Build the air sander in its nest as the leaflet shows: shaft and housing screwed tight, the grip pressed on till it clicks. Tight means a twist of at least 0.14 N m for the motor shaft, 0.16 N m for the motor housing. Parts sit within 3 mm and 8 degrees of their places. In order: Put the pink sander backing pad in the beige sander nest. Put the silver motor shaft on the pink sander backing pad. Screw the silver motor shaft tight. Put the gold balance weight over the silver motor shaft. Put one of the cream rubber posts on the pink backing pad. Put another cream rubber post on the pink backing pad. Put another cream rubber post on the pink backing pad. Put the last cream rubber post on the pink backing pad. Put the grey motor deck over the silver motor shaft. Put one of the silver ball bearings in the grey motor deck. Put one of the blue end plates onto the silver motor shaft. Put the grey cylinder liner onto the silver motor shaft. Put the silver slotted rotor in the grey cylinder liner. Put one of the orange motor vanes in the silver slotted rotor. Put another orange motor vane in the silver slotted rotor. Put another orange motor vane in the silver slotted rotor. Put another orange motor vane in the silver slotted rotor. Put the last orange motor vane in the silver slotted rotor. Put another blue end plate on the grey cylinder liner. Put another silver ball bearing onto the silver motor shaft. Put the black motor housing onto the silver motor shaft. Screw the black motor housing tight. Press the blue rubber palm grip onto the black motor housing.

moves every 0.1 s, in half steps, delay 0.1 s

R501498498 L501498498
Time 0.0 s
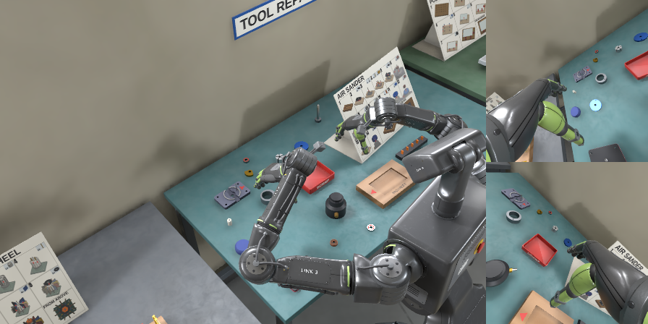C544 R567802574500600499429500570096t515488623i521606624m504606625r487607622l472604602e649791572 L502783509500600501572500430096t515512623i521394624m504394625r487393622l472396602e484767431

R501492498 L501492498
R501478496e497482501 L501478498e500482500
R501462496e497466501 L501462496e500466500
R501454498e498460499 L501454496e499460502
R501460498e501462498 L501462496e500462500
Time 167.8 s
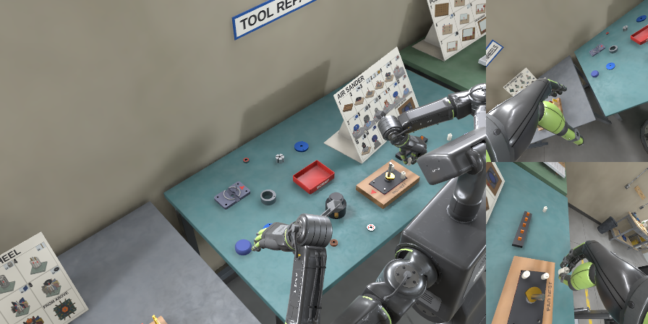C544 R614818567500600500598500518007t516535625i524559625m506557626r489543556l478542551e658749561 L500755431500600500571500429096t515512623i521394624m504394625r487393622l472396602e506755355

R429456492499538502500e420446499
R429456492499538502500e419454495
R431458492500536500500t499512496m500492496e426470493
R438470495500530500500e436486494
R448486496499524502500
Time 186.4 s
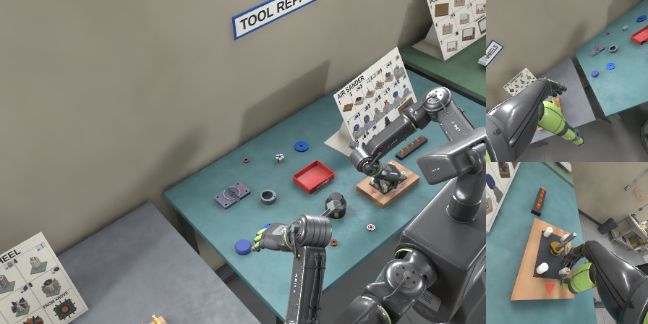C544 R596841556504600501596496528027t515526625i524567625m506568626r490542559l478541554e632755562 L500755431500600500571500429096t515512623i521394624m504394625r487393622l472396602e506756355

R503494499t500500499m500499500r500498506l500499503
R503482499t500501500r500499505l500500502
R500468500l500500502
R498458499498498499500
R492452497500494500500r500500501
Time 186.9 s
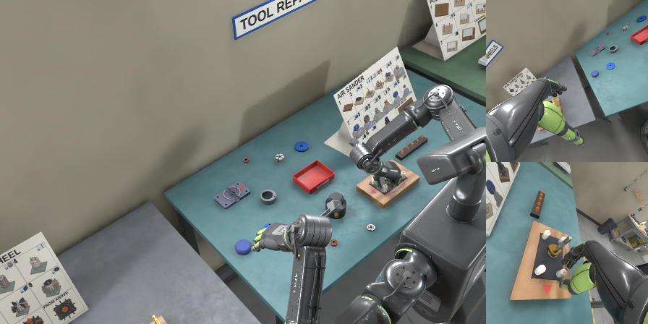C544 R596835556504600501596496529026t515526625i524568625m506567626r490540565l478540558e633752562 L500755431500600500570500429096t515512623i521394624m504394625r487393622l472396602e506756355

R470456494499484502500l501500501
R442462490500474500500
R414468486500464500500l501499501
R396472482500454500500
R388478479499446502500
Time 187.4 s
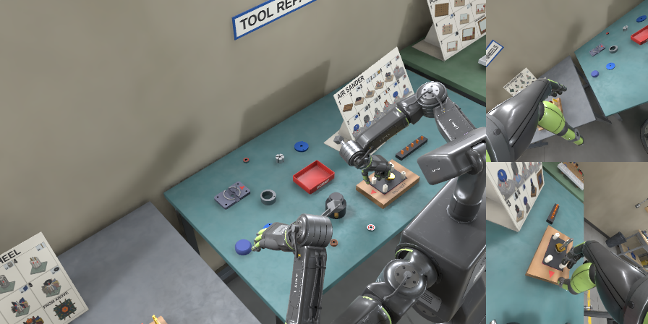C544 R578825553504600501584496554026t515526625i524568625m506567626r490540566l479539560e620747559 L500755431500600500571500429096t515512623i521394624m504394625r487393622l472396602e505756355

R388482481499440502500
R388484481499436502500e428484464
R386488481501432503500
R385492483501430503500
R385494483499430502500
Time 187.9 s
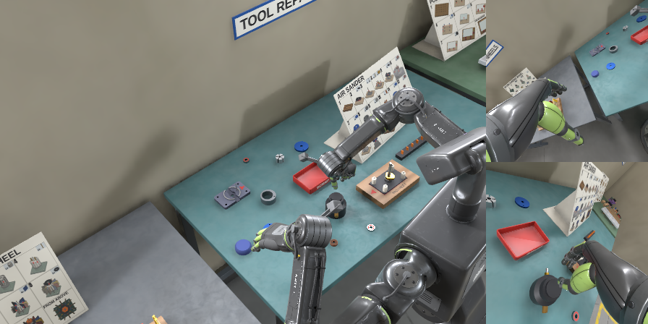C544 R546822548502600502538497592026t515526625i524568625m506567626r490540566l479539560e601744549 L500755430500600500571500429096t515512623i521394624m504394625r487393622l472396602e506755355

R385494483499430502500
R385496483499430502500
R385500483499432504500
R385502483499436504500
R385506483499440502500
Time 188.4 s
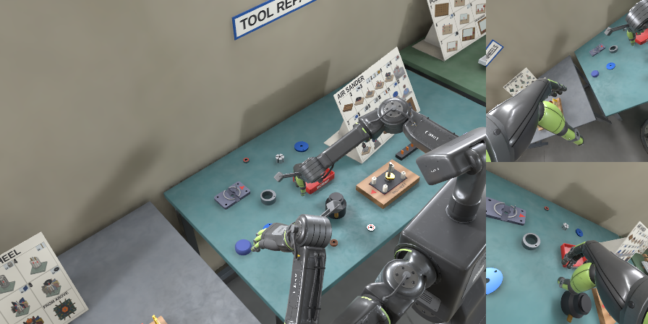C544 R514822543500600501476499597026t515526625i524568625m506567626r490540566l479539560e589747541 L500755431500600500571500429096t515512623i521394624m504394625r487393622l472396602e505755355

R389508484499444502500
R402512484499454502500e461548461
R419516488499466502500e467562463
R447520494499478502500e476560472
R471520498501486504500e489546483
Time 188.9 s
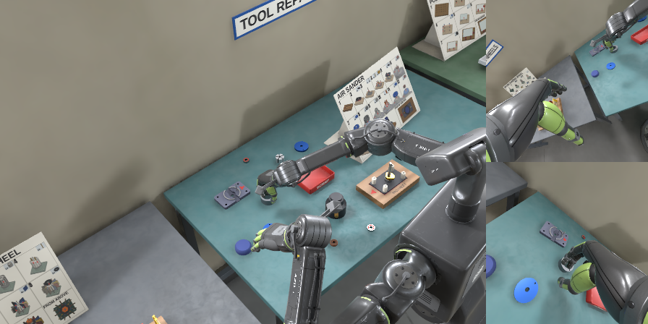C544 R489826539501600501442500581026t515526625i524568625m506567626r490540566l479539560e579760530 L500755430500600500571500429096t515512623i521394624m504394625r487393622l472396602e505756356

R489514500e494526492
R499504502499498502500e498512495
R504500501
hold
hold
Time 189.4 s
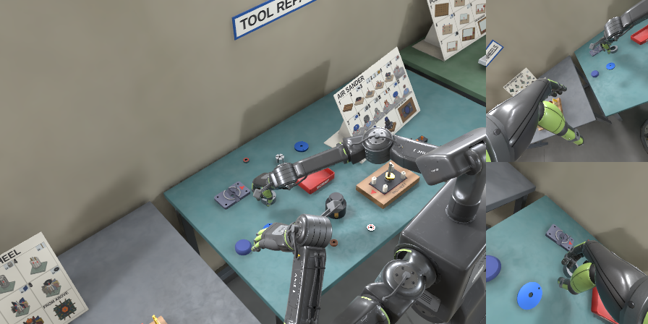C544 R487828539499600500439499579026t515526625i524568625m506567626r490540566l479539560e578763530 L500755431500600500570500429096t515512623i521394624m504394625r487393622l472396602e505756355

B506499500
B517497501
B528495502
B538494502
B545493501
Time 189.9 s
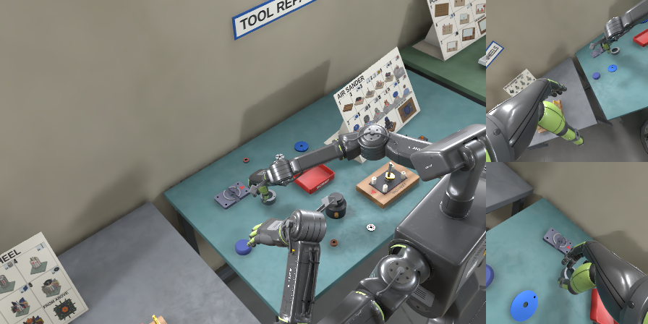C544 R481827547499600501439499579026t515526625i524568625m506567626r490540566l479539560e572764539 L494755438500600501571501429096t515512623i521394624m504394625r487393622l472396602e499755364

B550492502
B551492502
B548492502
B543493502
B536494502
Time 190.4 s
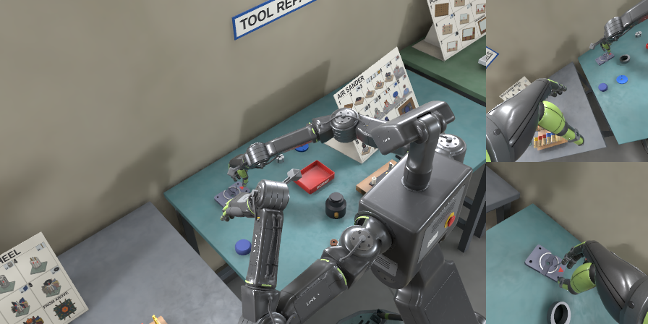C544 R465829567499600500438500579026t515526625i524568625m506567626r490540566l479539560e559763556 L479756459500600500571500430096t515512623i521394624m504394625r487393622l472396602e487756381

B526496501
B515498501
hold
hold
hold
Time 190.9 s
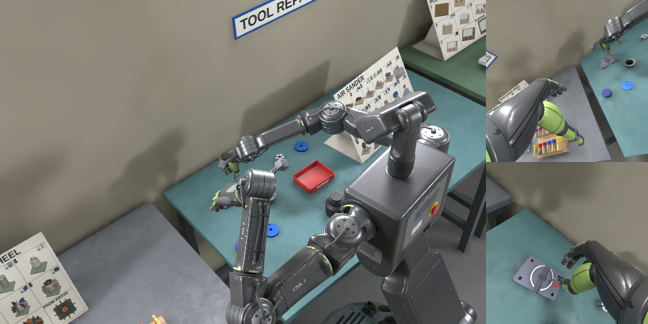C544 R459828573499600500438499578026t515526625i524568625m506567626r490540566l479539560e551763566 L474755465500600500572500430096t515512623i521394624m504394625r487393622l472396602e481756390

hold
hold
hold
hold
hold
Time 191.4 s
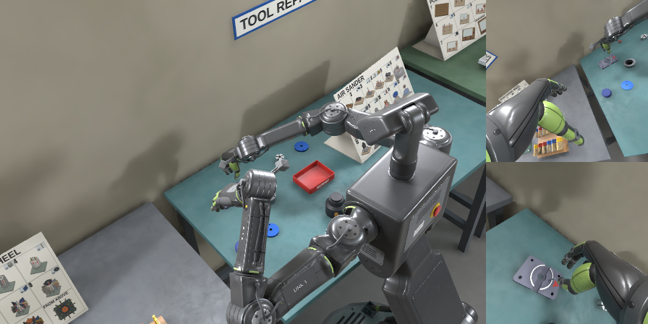C544 R459828574499600500438499578026t515526625i524568625m506567626r490540566l479539560e551763566 L473755466500600500571500430096t515512623i521394624m504394625r487393622l472396602e480755391

hold
hold
R506508500
R509518499e502518501
R509522499e502526501
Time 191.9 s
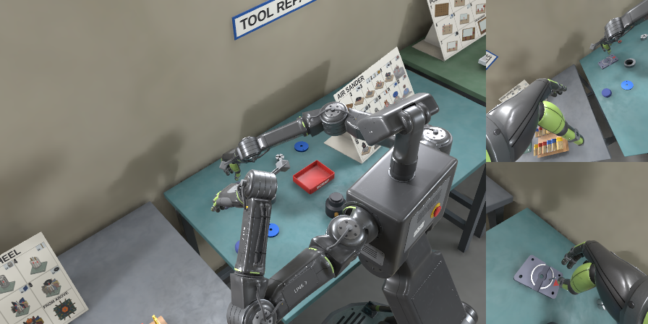C544 R460830573499600500438499578026t515526625i524568625m506567626r490540566l479539560e551765566 L473755465500600500572500430096t515512623i521394624m504394625r487393622l472396602e480755390

R506520500502500501500e501526498
R504512499e499516496
hold
hold
R504498499
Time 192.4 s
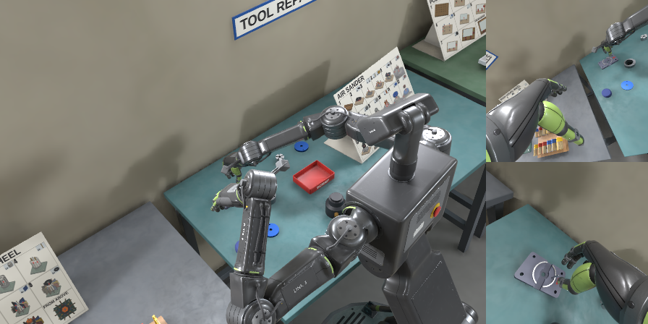C544 R460833573499600501438498578026t515526625i524568625m506567626r490540566l479539560e552768566 L473755465500600500572500430096t515512623i521394624m504394625r487393622l472396602e480756391

Rt500495499i500505500m500505499
Rt500483499i500517500m500517499
R504498501500502500500t500472500i500528500m500528500
Rt500472500i500528500m500528501e499512496
R503500499m500522500
R504512495t500488498e500526494
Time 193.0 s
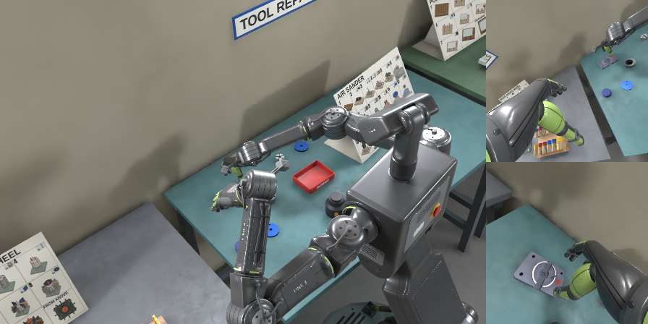C544 R460833573499600501438499579086t515497625i524599626m506598626r490540566l479539560e552770566 L473755465500600500572500430096t515512623i521394624m504394625r487393622l472396602e480756391

R505528491i500504499e500540489
R506548494
R505560498
R504554499
R503538499
